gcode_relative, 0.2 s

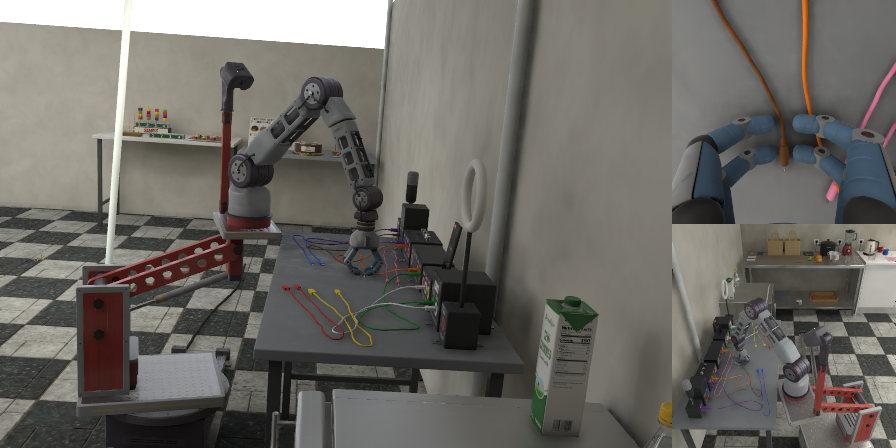R 598 -426 799, -1 -3 -100, 99 -14 0, 17, tips 18 -17 131, 18 17 130, -18 17 131, -18 -17 131. Base. Camera -95 -2401 1420, 28 94 -21, 96 -27 7

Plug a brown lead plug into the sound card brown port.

G91 G1 X0.0 Y0.0 Z0.0 A0.0 B0.0 C0.0 S11.5
M100 (thumb) 0.1 4.6 0.6
M100 (index) 0.0 -3.9 -0.1
M100 (middle) 0.0 -4.2 -0.5
M100 (ring) 0.0 4.6 -0.3
